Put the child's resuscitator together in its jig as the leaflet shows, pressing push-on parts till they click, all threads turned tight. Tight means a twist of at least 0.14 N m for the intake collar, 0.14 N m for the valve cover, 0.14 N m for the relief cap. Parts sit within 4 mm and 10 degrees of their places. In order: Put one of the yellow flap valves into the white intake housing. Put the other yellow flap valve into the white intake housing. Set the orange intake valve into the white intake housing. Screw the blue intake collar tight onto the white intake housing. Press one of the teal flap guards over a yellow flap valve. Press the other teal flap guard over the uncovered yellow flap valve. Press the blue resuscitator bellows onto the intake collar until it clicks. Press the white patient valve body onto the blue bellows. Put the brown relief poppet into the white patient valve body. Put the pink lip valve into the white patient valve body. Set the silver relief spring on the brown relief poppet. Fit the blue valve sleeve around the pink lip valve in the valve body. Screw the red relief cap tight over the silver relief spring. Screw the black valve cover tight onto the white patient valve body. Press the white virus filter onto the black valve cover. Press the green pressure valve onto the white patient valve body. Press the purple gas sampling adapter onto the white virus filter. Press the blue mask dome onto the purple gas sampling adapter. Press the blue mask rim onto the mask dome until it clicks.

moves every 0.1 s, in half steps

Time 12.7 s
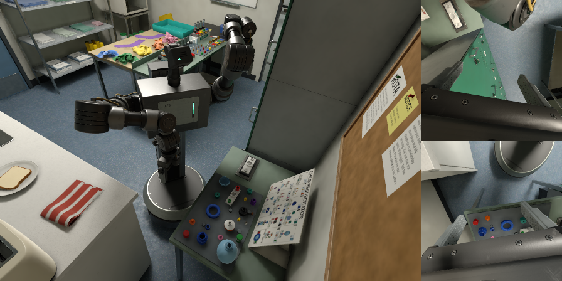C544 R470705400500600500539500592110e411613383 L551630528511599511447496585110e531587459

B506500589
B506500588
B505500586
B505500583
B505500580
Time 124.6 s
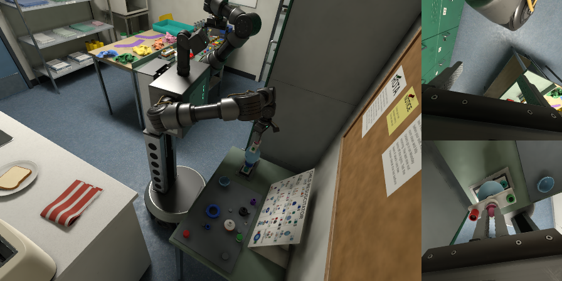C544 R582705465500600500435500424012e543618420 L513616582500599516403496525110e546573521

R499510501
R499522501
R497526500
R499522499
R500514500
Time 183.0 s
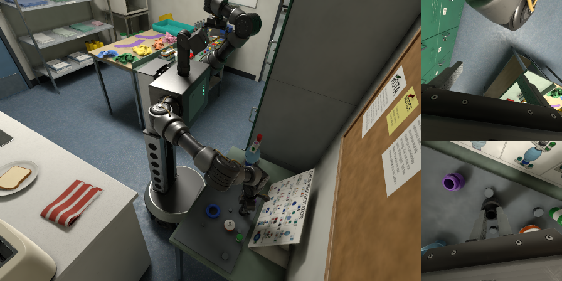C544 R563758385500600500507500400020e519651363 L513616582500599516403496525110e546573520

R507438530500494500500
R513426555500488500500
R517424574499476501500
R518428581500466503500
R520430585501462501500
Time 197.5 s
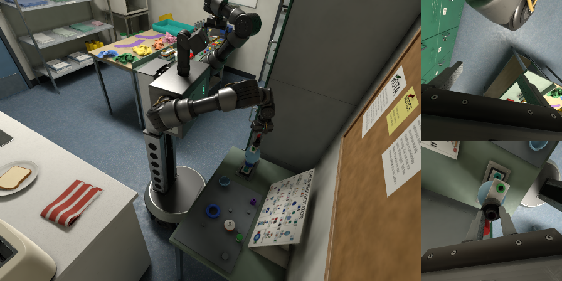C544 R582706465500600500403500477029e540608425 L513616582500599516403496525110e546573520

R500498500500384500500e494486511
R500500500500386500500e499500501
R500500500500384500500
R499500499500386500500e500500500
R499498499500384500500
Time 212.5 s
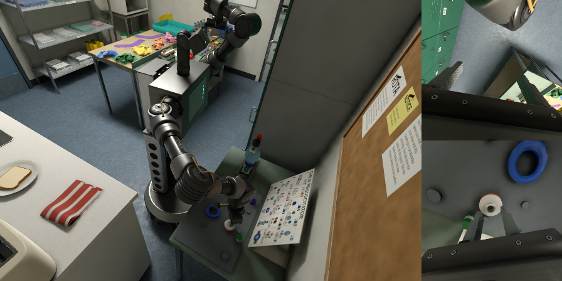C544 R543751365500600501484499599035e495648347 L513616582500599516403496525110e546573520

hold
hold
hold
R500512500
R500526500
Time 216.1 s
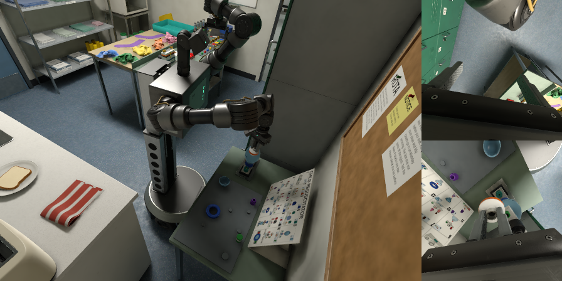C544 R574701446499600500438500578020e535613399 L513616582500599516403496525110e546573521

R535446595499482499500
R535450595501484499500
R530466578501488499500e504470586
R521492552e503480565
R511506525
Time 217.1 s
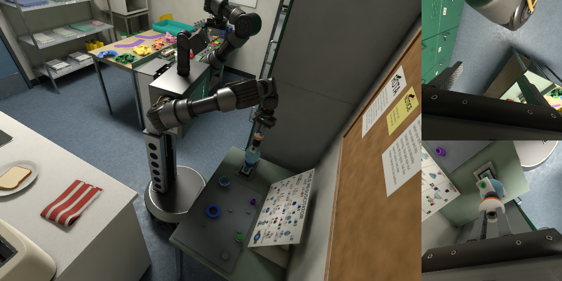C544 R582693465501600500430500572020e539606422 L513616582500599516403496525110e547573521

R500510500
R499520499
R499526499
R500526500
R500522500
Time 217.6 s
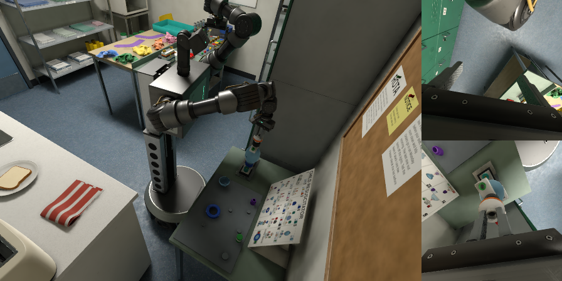C544 R582698465500600500430500572020e540610422 L513616582500599516403496525110e547573521

R500518500
R500526500
R501530499
R501532499
R501528499
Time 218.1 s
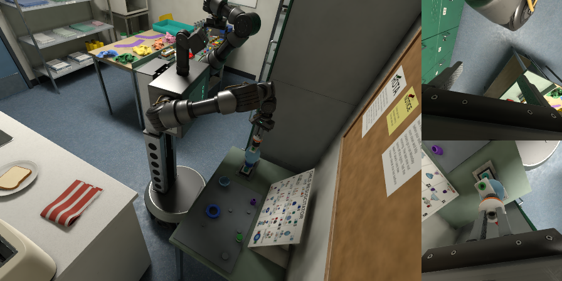C544 R581699466501600500430501572020e540610422 L512616582500599516403496525110e547573521

R501514499
R501502499
R501500499
hold
hold
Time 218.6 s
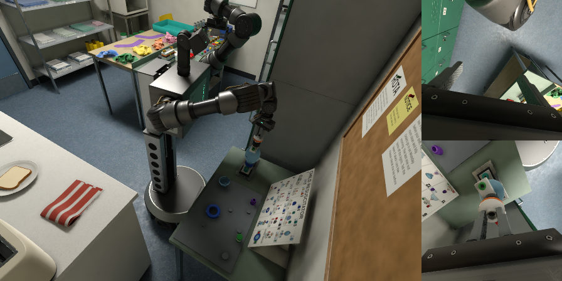C544 R582699465501600500430500572020e540610421 L513616582500599516403496525110e546573521

R497500500499500501510
hold
hold
hold
R500494500
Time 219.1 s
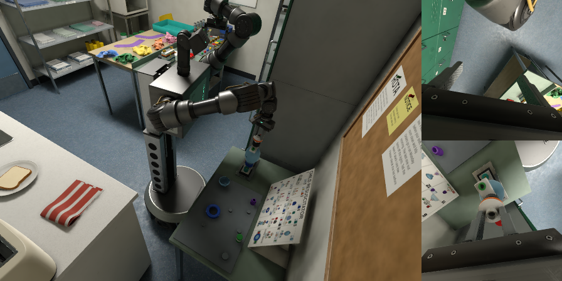C544 R582699465500600500430500572030e540610422 L513616582500599516403496525110e546573521

R499476499
R497460492
R490466456e479470465
R480490421e474480429
R474520398e477500407
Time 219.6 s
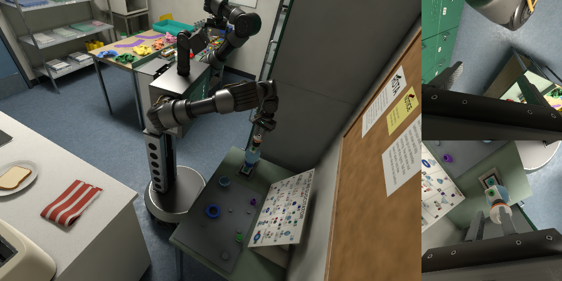C544 R579693455500600500430500572030e537605415 L513616583500599515403496525110e546573521

R474542393500500500511e480516404
R474552395
R474554398
R473554400
R473554400
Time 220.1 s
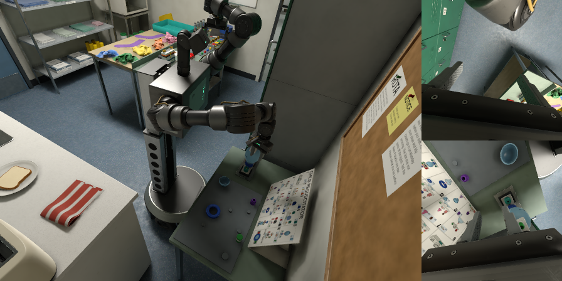C544 R573706428500600500430500572041e531611392 L513616583500599515403496525110e547573521

R473554397e467528425
R474554395e465528431
R474552398e463530435
R474552401e463534438
R474552401e460544435
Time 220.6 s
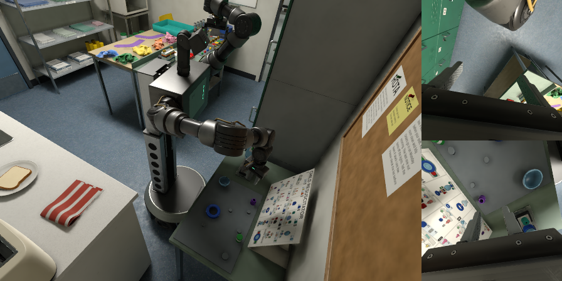C544 R566720402500600500430500572041e522620373 L513616582500599515403496525110e546573521

R476554400e456552434
R476556397
R476552397e455548446
R474552398500500500500e455556449
R473554400e455552455
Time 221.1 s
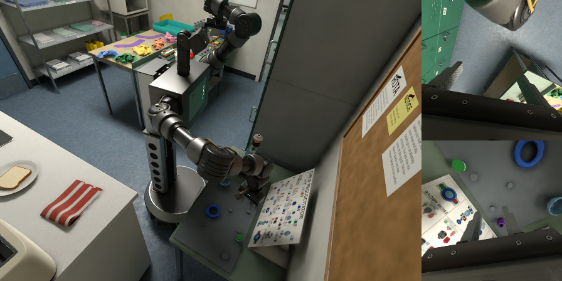C544 R560734376500600500430500572041e511633358 L513616582500599516403496525110e547573521

R476554400e456546462
R474554398e459548467
R476554405
R479556414
R486550441
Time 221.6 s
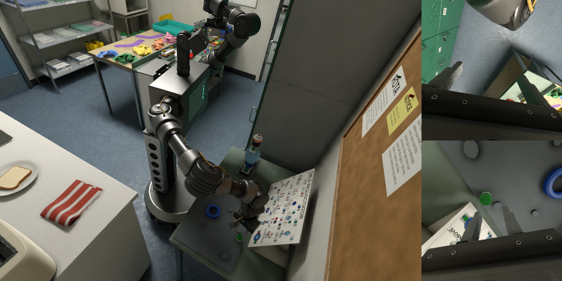C544 R554748352500600500430500572041e503645351 L513616582500599516403496525110e546573520

R491542466e493540493
R499522490e496528496
hold
R500500500
hold
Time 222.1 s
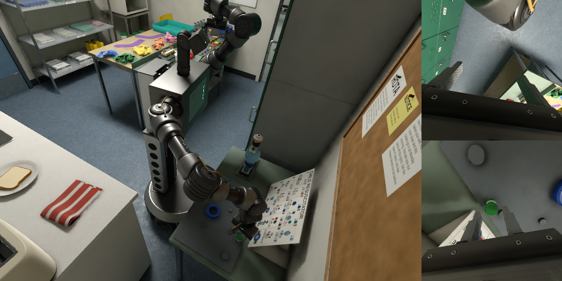C544 R554753349500600500430500572041e501650350 L513616582500599516403496524110e546573521

hold
R503514500
R503528500
R500532500
R500528500
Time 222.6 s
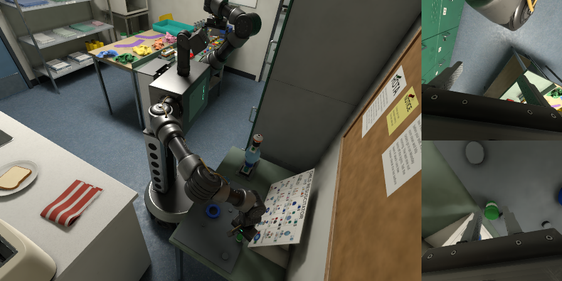C544 R554758349500600500430500572041e502653351 L513616582500599516403496525110e546573521

R500516500
hold
hold
R500498500500500500460
hold
hold
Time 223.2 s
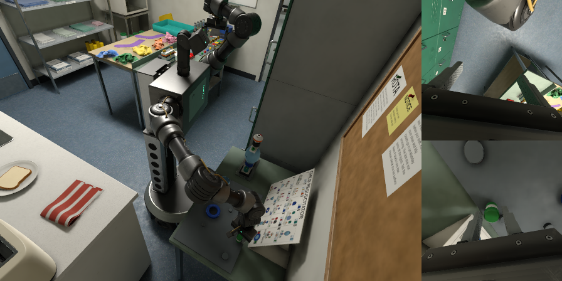C544 R554759349500600500430500572033e503655351 L513616582500599516403496525110e546573521

hold
hold
hold
R499496501
R499480504
R503458511
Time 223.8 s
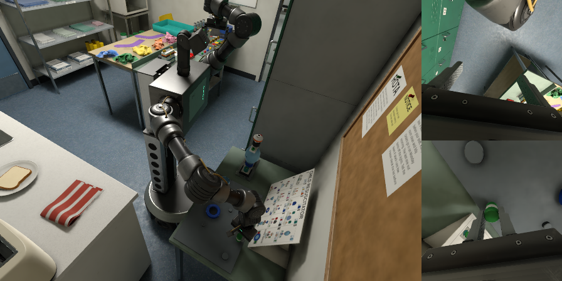C544 R554756349500600500430500572027e502654351 L513616582500599516403496525110e546573521

R509442540
R516436569500498500500
R518438589
R521442595e527462518
R520444596501498501500e535462524 Le500500500
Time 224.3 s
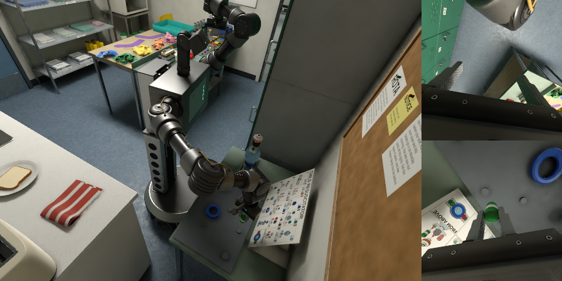C544 R558741368501600500429501571027e505645352 L513616582500599516403496525110e546574520

R520444596501496501500e538464527
R521444595e540466531 Le507496501
R521448598500498500500
R521444598500498500500
R521442598500496500500e547448549
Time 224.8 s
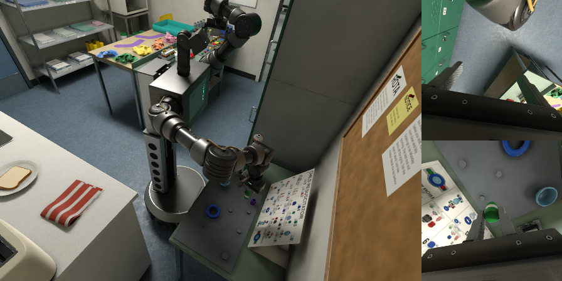C544 R563727393501600500428501569027e515636360 L513616582500599516403496525110e546573520

R520444596e547440558
R520444596
R520444596501498501500
R523444596501496501500e541446569
R523444596e538440578
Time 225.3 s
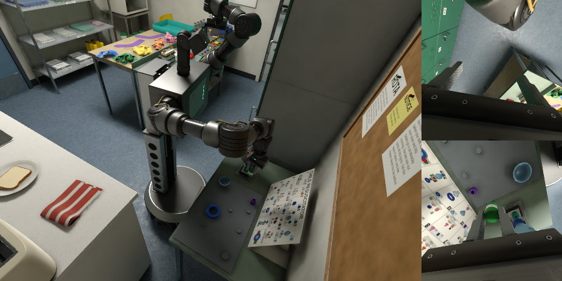C544 R568712418500600500426500567027e526623376 L513616582500599516403496525110e546573520

R520444596500498500500e534450576
R520444596500498500500e530464572
R520444596500496500500e528462576
R521446595e521448589
R521452595e517452588
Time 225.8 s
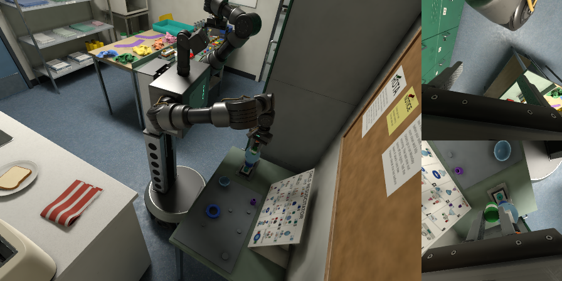C544 R573698442500600499425500566027e534610397 L513616582500599516403496525110e546573520

R518480586501498499500e520482576
R516512575
R510534541
R506536514
R500524500
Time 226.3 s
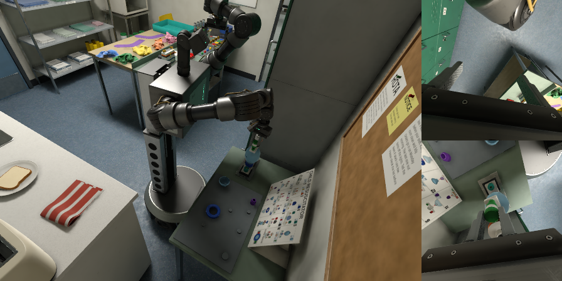C544 R576702455500600500424500565027e538611410 L513616582500599516403496525110e546573520

R499508499500500500500
hold
hold
hold
R500510500
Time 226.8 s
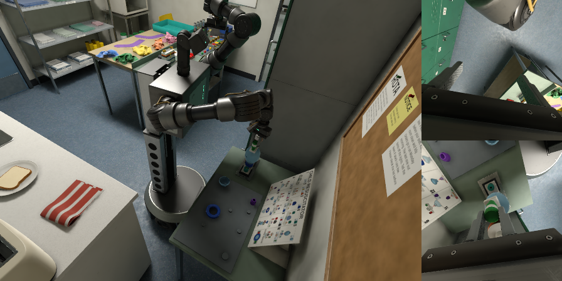C544 R576703455500600500424500565027e539612410 L513616582500599516403496525110e546573520

R500522500
R500528500
R500524500
R500524500
R500526500
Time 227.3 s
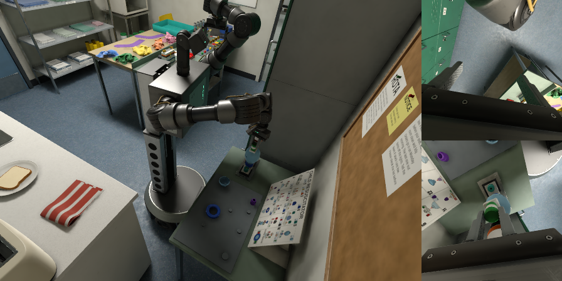C544 R576708455500600500424501565027e540615410 L513616582500599516403496525110e546573520

R501530501
R501530501
hold
R501528501 L506500500
R501516501
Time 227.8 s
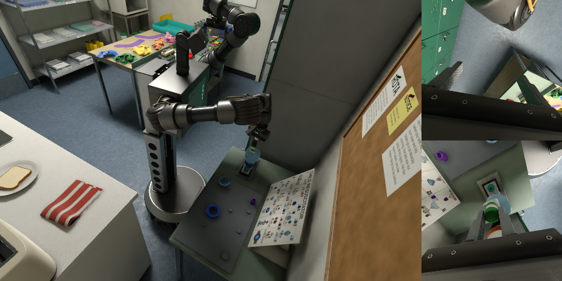C544 R576708455501600500424501565027e540616410 L512616582500599516403496525110e546573520

R501502501
R501500501
R501500501
R500500500
hold
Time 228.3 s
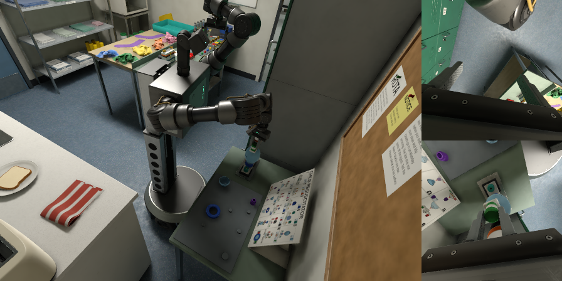C544 R576708455500600500424500565027e540616410 L513616582500599516403496525110e546573520

R500500500
hold
R500500500500500500510
hold
hold
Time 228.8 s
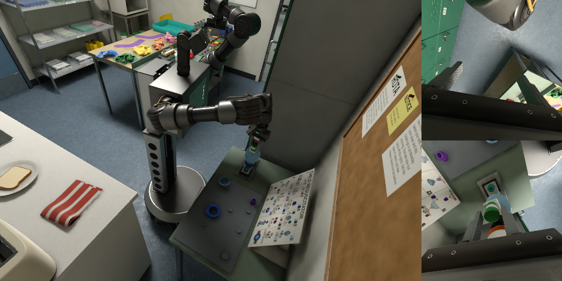C544 R576708455500600500424500565037e540616410 L513616582500599516403496525110e546573520

hold
R500488500
R500468500e490472501
R500454483 L500500500
R501456453
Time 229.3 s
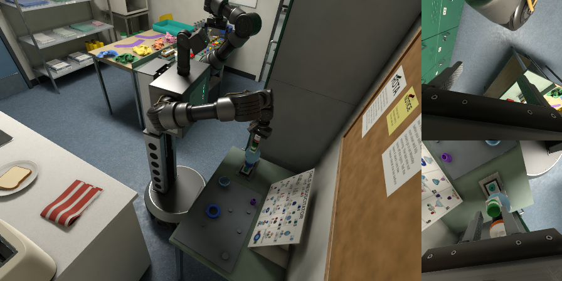C544 R576701453500600500424500565037e539611409 L513616583500599516403496525110e547573520

R503486429
R504528414
R504566411500500500506
R504582419
R504586425e499550456
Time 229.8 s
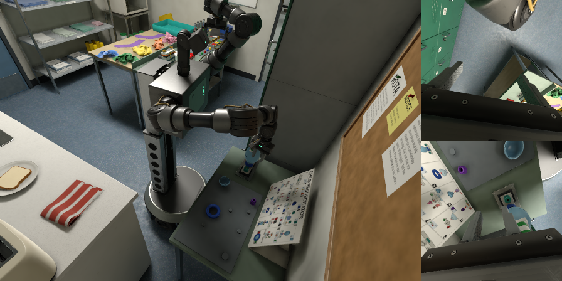C544 R577713432500600500424500565043e536617395 L513616582500599516403496525110e546573520

R503586426
R503586426
R504586425
R504586425
R504586425
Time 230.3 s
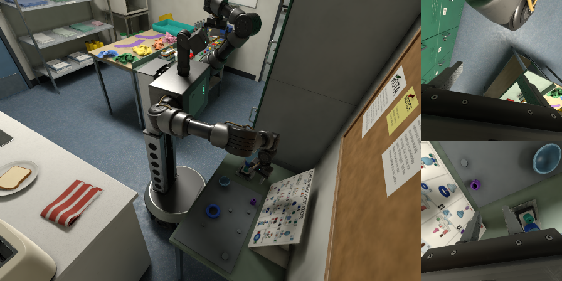C544 R579735413500600500424500565043e535632385 L513616582500599516403496525110e546573520

R504586428
R503584435
R501574451e493566482
R500560469e496552493
R501536487e501528496
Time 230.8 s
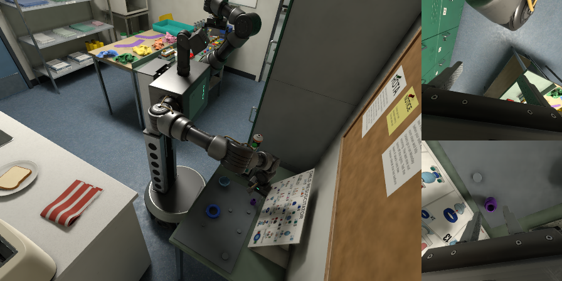C544 R579754400500600500424500565043e533648379 L513616582500599516403496525110e546573520

R501514496e500510500
hold
hold
hold
R500520500
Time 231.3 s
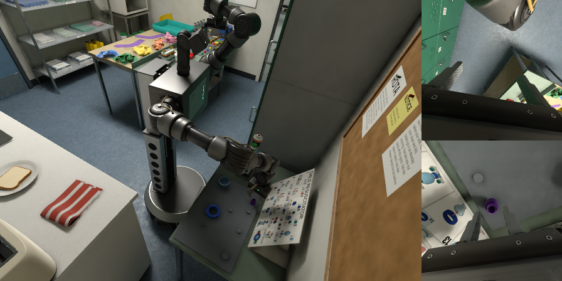C544 R579755400501600500424501565043e533649379 L513616582500599516403496525110e546573520

R500538500
R499546501
R501536501
R501522501500500500500
hold
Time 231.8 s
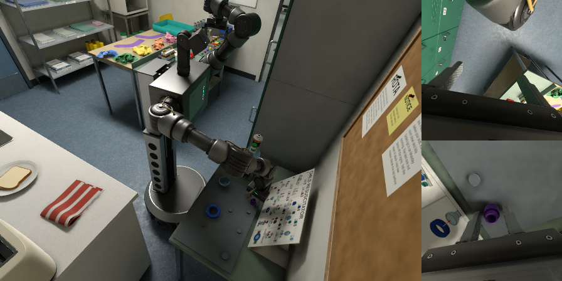C544 R579763400500600500424500565043e534656381 L513616582500599516403496525110e546573520

hold
R500498500500500500460
R499500499500500500460
R499500499500500500460
hold
R500500500500500500471
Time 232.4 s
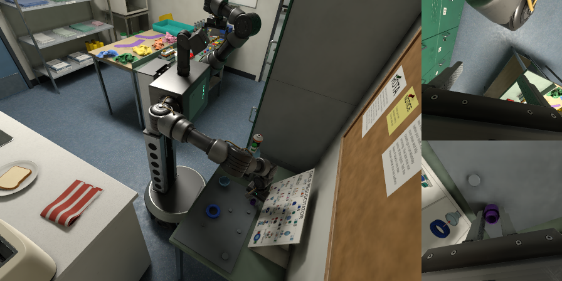C544 R579763400500600500424500565028e534656381 L513616582500599516403496525110e546573520

hold
R501496501
R500476503
R500454508
R501428527
R500414548e507434513
